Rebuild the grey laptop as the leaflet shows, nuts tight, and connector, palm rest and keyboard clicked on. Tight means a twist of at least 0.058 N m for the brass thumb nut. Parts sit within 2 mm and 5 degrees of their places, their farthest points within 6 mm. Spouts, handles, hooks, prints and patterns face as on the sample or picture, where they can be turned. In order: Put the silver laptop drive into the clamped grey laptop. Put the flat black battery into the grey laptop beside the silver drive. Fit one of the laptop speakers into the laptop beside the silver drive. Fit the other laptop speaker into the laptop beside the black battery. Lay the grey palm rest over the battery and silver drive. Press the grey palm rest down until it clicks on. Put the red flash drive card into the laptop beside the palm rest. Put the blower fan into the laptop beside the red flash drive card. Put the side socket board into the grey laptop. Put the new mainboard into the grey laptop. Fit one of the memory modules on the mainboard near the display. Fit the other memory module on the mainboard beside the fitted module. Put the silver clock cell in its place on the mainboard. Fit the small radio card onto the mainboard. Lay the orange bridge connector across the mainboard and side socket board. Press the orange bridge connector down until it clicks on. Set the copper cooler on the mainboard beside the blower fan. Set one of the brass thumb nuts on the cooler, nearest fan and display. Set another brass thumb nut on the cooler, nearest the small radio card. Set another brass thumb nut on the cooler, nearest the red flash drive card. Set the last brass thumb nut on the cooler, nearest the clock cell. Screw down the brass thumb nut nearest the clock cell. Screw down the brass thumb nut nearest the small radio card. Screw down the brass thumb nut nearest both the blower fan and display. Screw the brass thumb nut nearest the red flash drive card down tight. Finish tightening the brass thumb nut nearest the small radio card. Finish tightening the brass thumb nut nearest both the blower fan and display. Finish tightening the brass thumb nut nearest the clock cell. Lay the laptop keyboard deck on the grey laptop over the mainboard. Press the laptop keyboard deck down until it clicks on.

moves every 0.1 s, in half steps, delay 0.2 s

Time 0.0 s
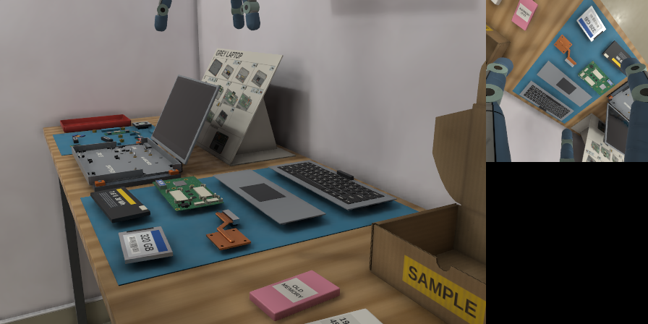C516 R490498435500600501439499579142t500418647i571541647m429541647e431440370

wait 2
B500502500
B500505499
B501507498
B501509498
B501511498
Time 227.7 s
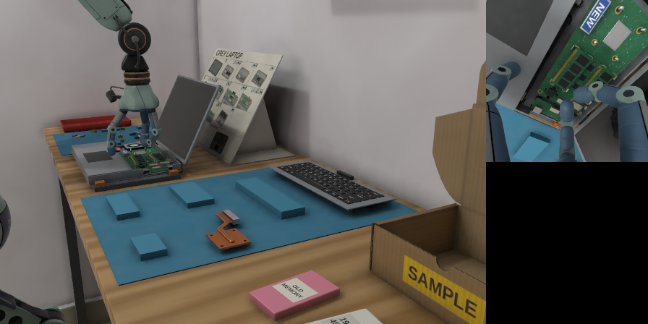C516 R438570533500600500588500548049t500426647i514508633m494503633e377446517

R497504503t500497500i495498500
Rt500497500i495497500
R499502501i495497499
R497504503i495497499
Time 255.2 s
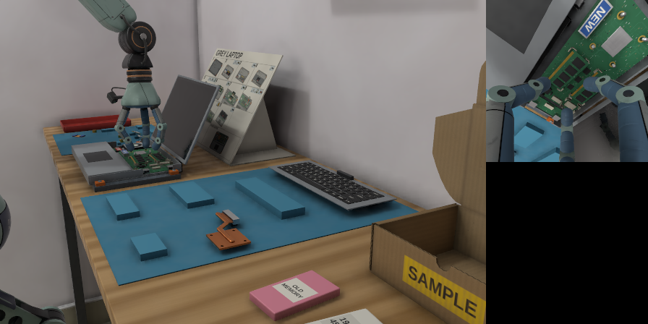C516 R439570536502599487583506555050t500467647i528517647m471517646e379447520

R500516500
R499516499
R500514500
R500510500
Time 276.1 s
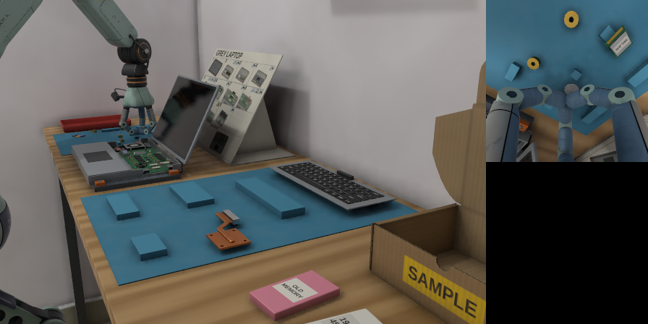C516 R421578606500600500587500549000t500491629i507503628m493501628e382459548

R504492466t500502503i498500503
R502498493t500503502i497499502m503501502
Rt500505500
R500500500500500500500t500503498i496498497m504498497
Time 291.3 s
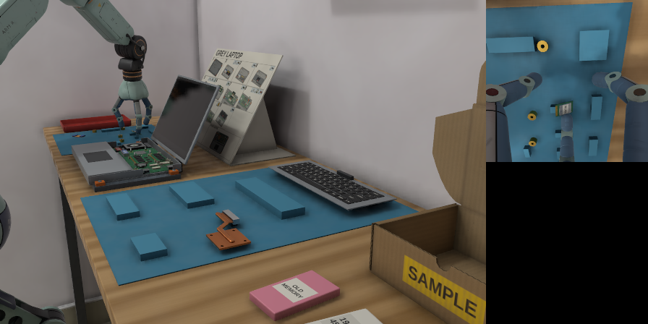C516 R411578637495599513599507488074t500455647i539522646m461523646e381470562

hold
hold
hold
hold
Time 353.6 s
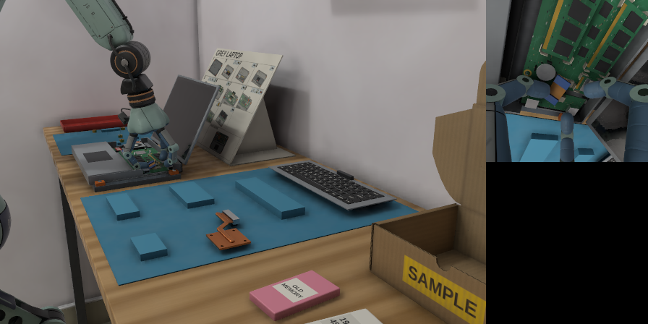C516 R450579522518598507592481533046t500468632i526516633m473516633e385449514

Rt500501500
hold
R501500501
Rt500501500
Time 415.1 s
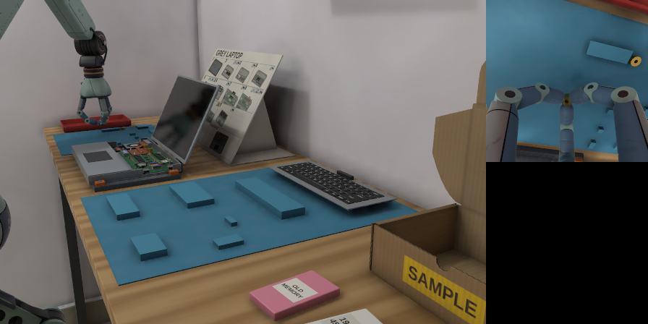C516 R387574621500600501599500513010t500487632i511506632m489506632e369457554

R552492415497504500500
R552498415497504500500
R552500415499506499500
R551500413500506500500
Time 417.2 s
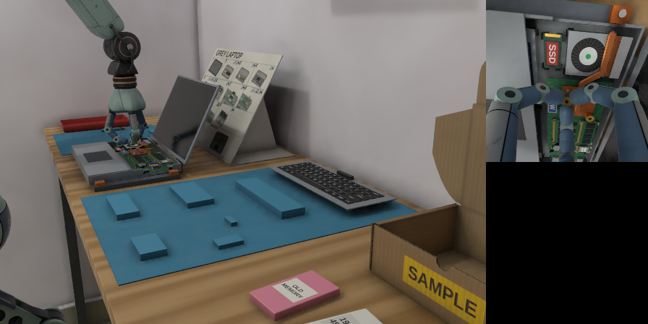C516 R424575559501600500600499499009t500487632i511506632m488506632e377447525

R500510500
R500510500
R500510500
R500508500
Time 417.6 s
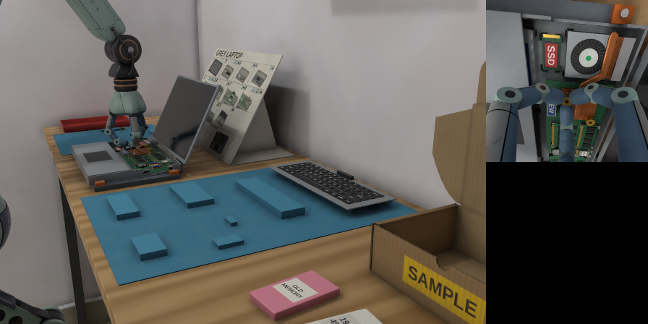C516 R424577560500600500600500499009t500487632i511506632m488506632e378448526

R500506500
R500506500
R500506500
R500506500
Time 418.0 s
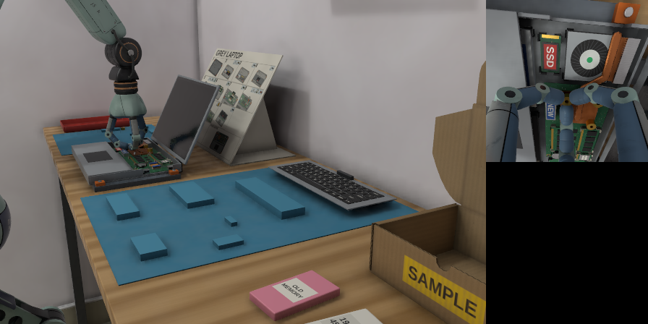C516 R424579559500600500600500499009t500488632i510506632m488506632e379449527

R500508500
R500498500
Rt500502499i498497499
hold
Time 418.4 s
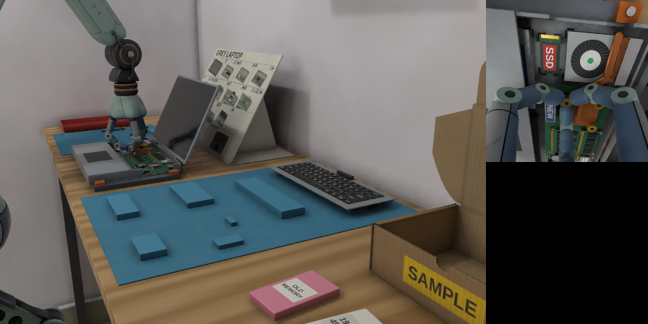C516 R424579559500600500600500499009t500488631i510506632m488506632e379449527

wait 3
Rt500501499i498499499m502499499
Rt500501500i499500500m501500500
Rt500498500i502501500m498501500
Rt500497500i503501500m497502500
hold
Ri502501500
R500498500
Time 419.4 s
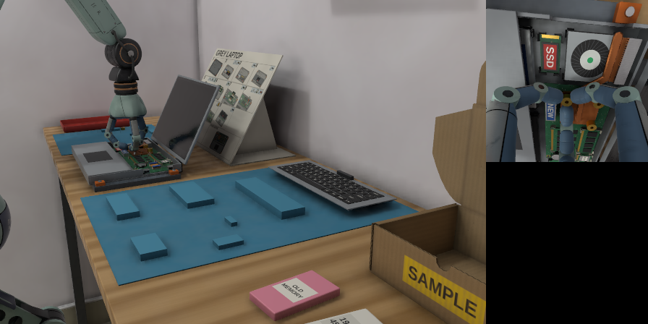C516 R424579559500600500600500499015t500484632i513507632m485508632e379449527

R500492500
R500486500t500499500i501501500
R500482500
R500484500t500499501
R500490500t500499501
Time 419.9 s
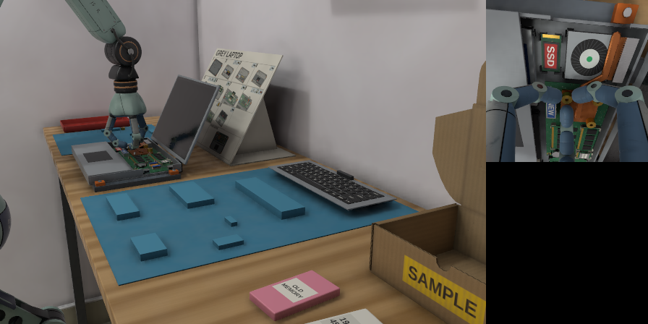C516 R424577559500600500600500499017t500484632i514508632m485508632e378448526

hold
hold
hold
R498490507500496500500
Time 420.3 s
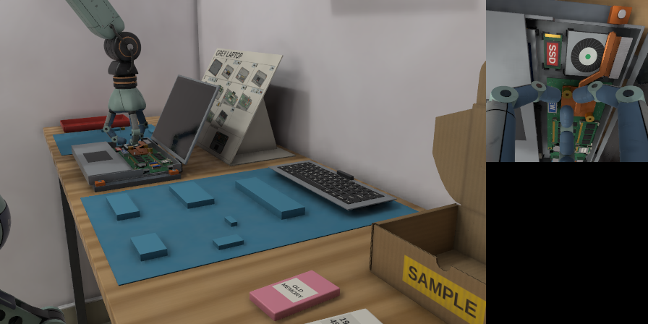C516 R424575559500600500600500499018t500483632i515508632m485508632e377447525

R496478517500494500500t500494500i506503500m495503500
R492466532500490500500t500484502i516509504m485509504
R487458545500484500500t500481509i520512513m480512513
R482456566500480500500t500479513i517510512m483510512
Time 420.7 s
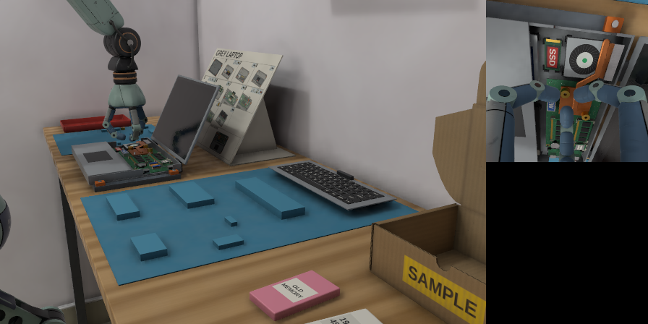C516 R423571563500600500600500504031t500476633i520511633m480511633e375446525

R477464581501478501500i511507509m489507509
R473478592500476503500t500493505m495503503
R473492598500476500500
R473498601500478500500
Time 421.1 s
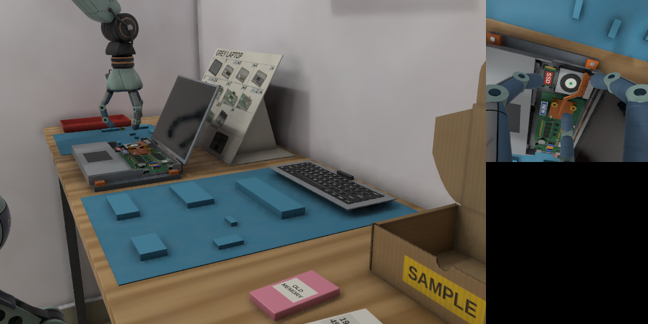C516 R418563580499600500598501521073t500456647i538522646m462522646e373447529

R471500602501478501500
R470500603501476501500
R470500603501476499500
R470500603501476499500
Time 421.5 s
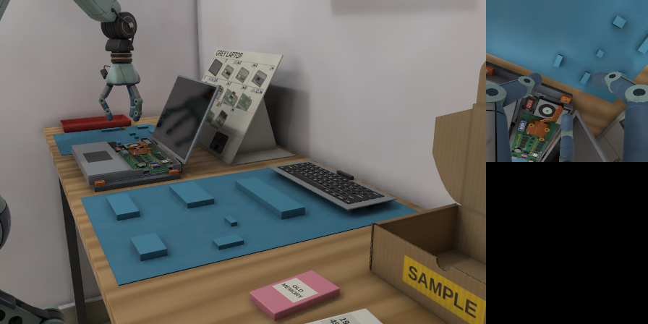C516 R412563603499600499593501538073t500455647i539523647m461522646e375452540

R471500602501476501500
R471504602501476501500
R473508598503478500500
R473520592503478500500
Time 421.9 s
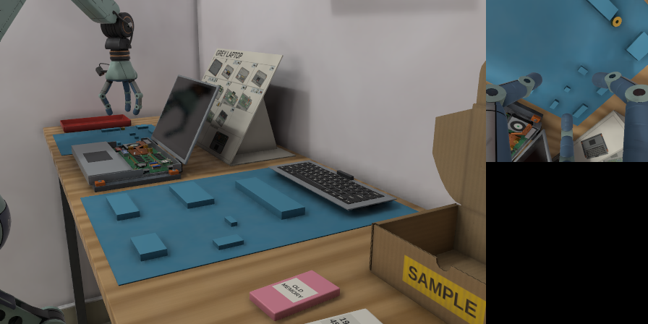C516 R406563625499600499584501554073t500455647i539523647m461522646e375460554

R475534582501478499500
R480546567501480499500
R487546548501484501500
R493536528501490501500
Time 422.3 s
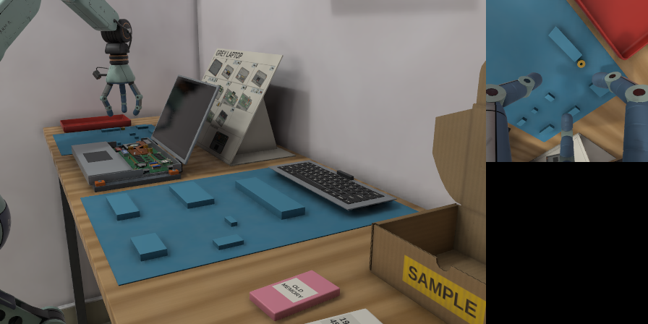C516 R400570643500600499574500567073t500455646i539523647m461522646e374472568

R497524514501494499500
R498510504501498499500
R499504501
hold
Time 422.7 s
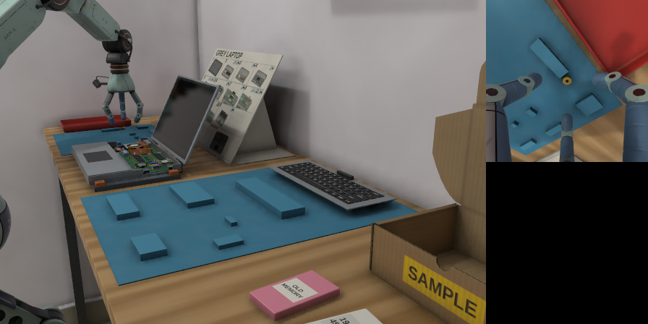C516 R399575648500600500571500571073t500455646i539523647m461522646e374476572

hold
R503500497500494500500
R506500495497486500500
R509500489493474498500
R512500486490462495500
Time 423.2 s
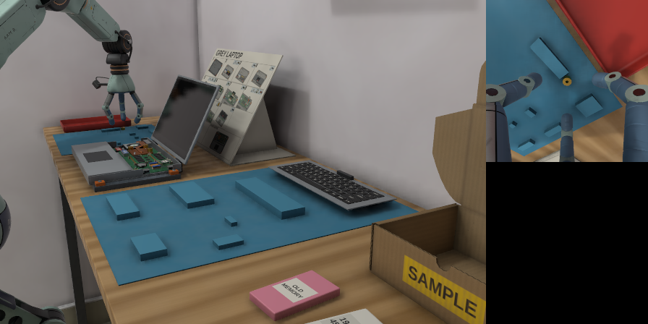C516 R399575647500600499567501574073t500455646i539523647m461522646e375477572

R512502484489456494500
R512504484489454494500
R512506486492462494500
R509506489493472495500
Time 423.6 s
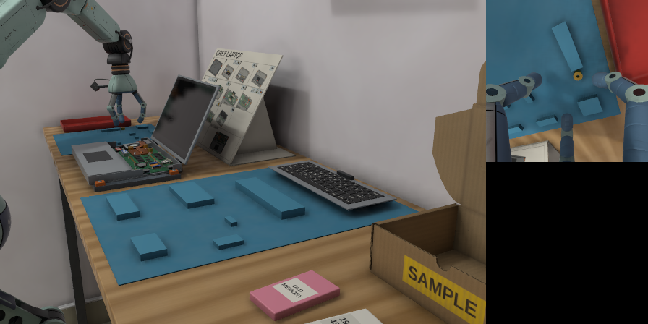C516 R402576643505600492541505591073t500455646i539523647m461522646e374477573

R505506493496482496500
R502506496499490499500
hold
hold
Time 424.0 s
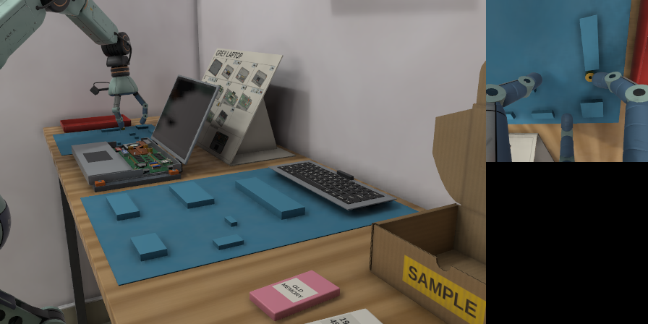C516 R404577642509599491526507596073t500455646i539523647m461522646e374477573

hold
R500502500
R500506500
R500508500
R500510503
R500500500
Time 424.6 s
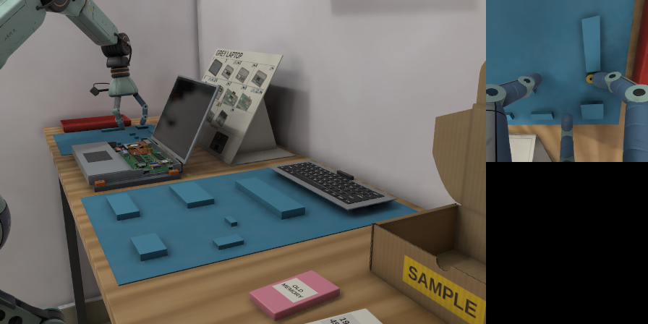C516 R404578642509599491526507596073t500455646i539522647m461522646e374477573

hold
hold
hold
hold
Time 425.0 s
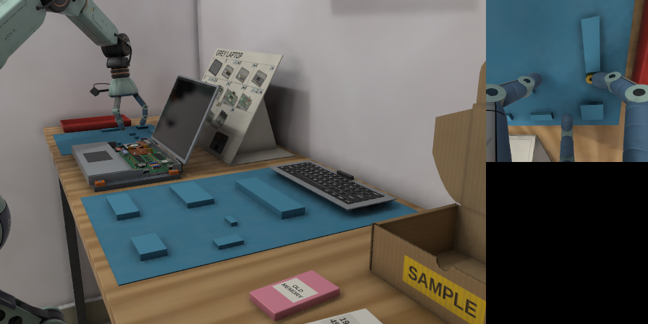C516 R404578642509599491526507596073t500455646i539522647m461522646e374477573

hold
R501500499499500499500
R507500496
R510502493
R512502492
R512500492
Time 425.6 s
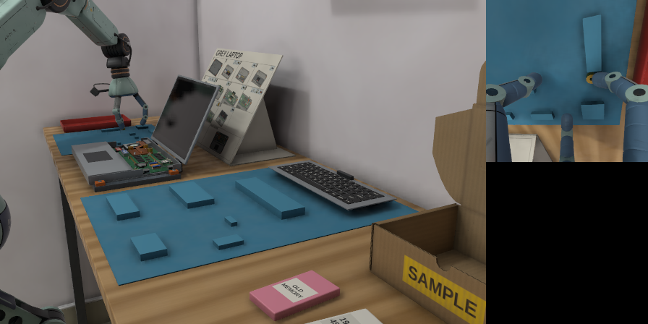C516 R404578641510599490526507596074t500455646i539523647m461522646e375477573

R513500491
R512500492
hold
hold
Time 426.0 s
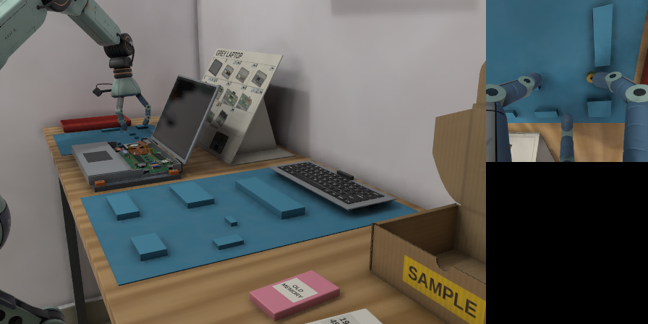C516 R407578639510599490526507596074t500455646i539523647m461522646e376477571

R499498501
R499494501500502500500
R499492501501504501500
R497492503501506501500t500505496i495497494m506497493
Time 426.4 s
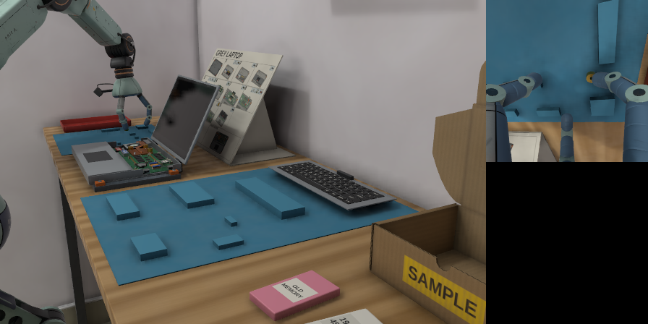C516 R407578639510599490526507596074t500455646i539523647m461522646e376476571

R496494504501508501500t500510492i490494487m511494486
R495496507503510503500t500512487i489494487m510494488
R494498508506512503500t500511490i490494492m509494493
R494502508506512503500t500507494i491495497m509494498
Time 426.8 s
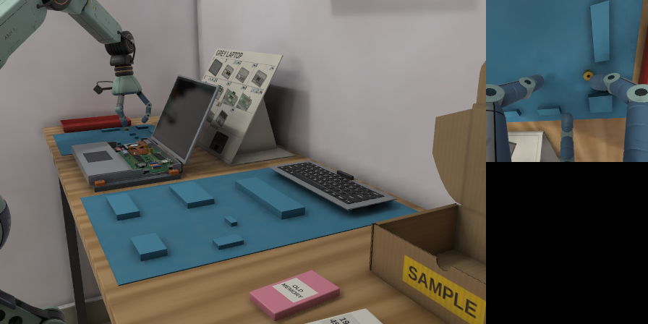C516 R407576640508599491531506595055t500463641i531518638m470517637e376476571

R493502507504512504500i494496499m505497499
R494502508503512503500t500503500i495497500m505497500
R494502508504514502500t500505500i496497500m504498500
R493502510506514503500t500506500
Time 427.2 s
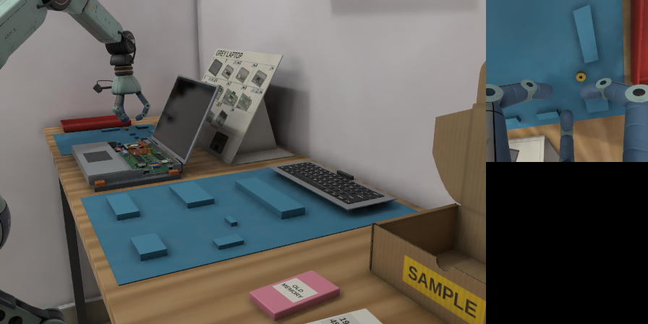C516 R405576642505600494540504592035t500472633i521512633m479512633e376477571

R494502508506512503500t500503499i498499499m502499499
R494502508504512502500t500505498i495497497m505497497
R493502507503512503500t500500499i498499499m502499499
R493504507504512504500t500502499i495497498m505497498
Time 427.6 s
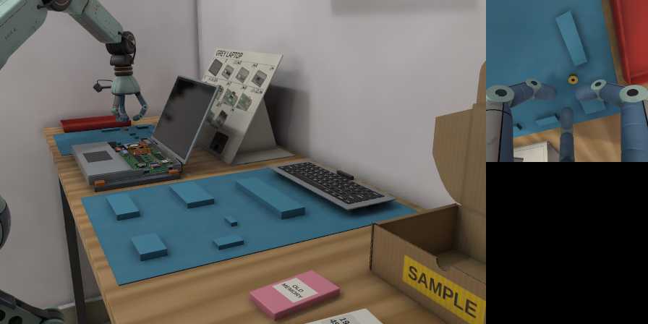C516 R404577644502600497549502587026t500478632i518510632m482510632e376477571

R495506507504510502500t500500501i500500501m500500501
R497506506504508502500i502502502m498501502
R497506503i503502502m497502502
R499506501501504501500
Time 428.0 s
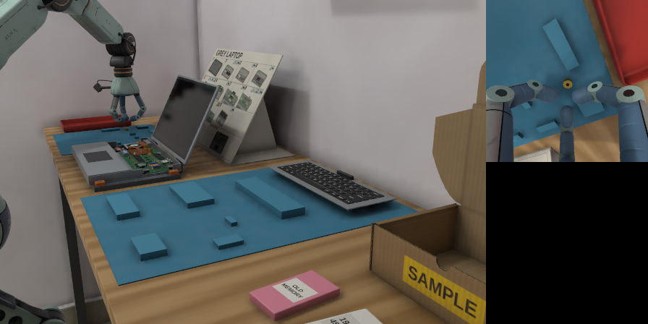C516 R402578645501600499556500583020t500480632i514508631m486508631e376477572

R499504501500502500500
hold
hold
hold
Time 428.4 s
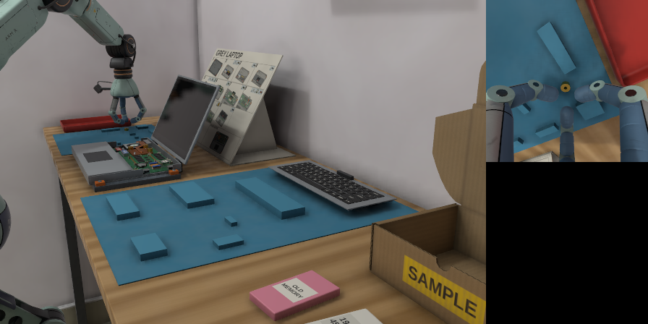C516 R402579646500600500558500582024t500480632i517510633m483510633e376477572

R499506499500510500500
R496514498500520500500
R496522498501522499500
R494526497501520499500
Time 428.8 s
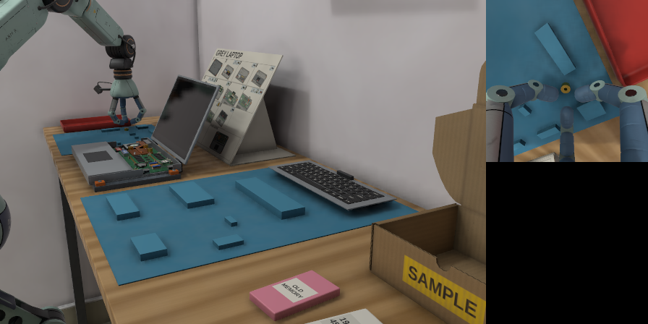C516 R401580646500600500564500577024t500480632i517510633m483510633e376478572

R497522497500512500500
R500514500
R500508500
hold
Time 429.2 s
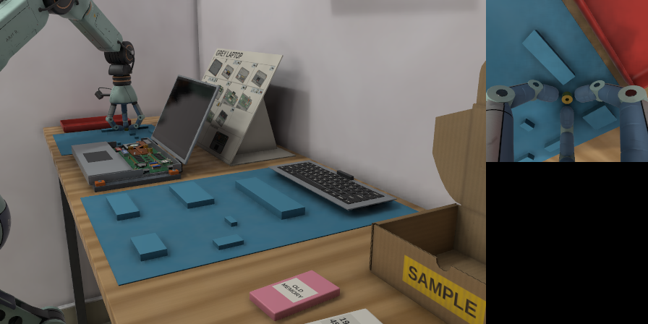C516 R401585645500600500571500571024t500480632i517510633m483510633e376479573

hold
Rt500506500i496497500m504497500
hold
Ri495497500m505497500
Rt500504500i495498500m505498500
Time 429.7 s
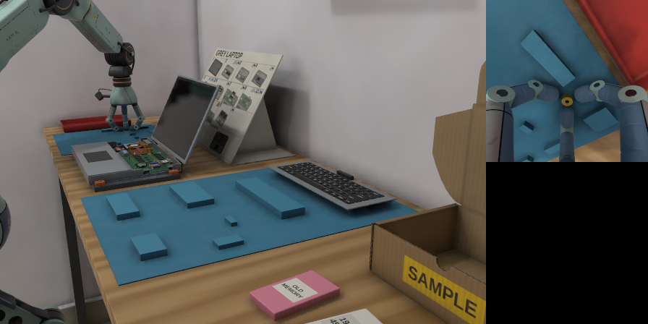C516 R401585645500600500571500571019t500483632i515509633m485509633e376479573

Rt500504500i495498500m505498500
Rt500501500i499500499m501500499
Rt500500499i497498497m503498497
Rt500502498i495497496m505497496
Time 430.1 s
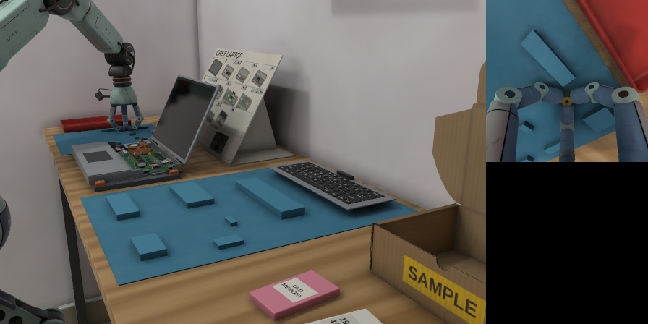C516 R401585645500600500571500571010t500487633i512507634m488507634e376479573

Rt500502498
hold
hold
R500496500i496498498
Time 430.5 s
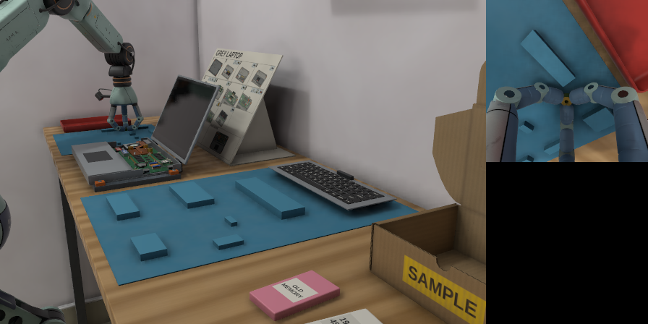C516 R401585645500600500571500571010t500486632i511506632m489506632e376479573

R500492497
R503484486500502500500
R508478471
R516468450500502500500
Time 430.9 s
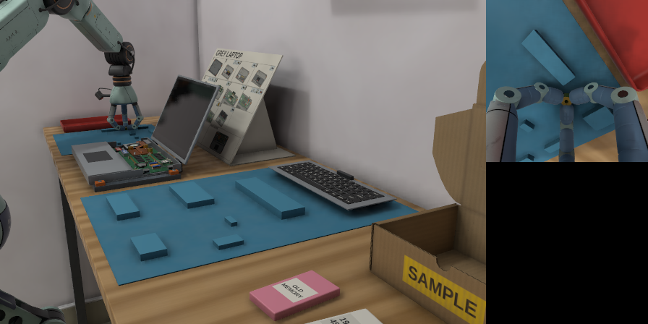C516 R401584645500600500571500571010t500486632i511506632m489506632e376477572

R520464433500504500500
R525462418500506500500
R527464408499506501500
R527472402499504501500
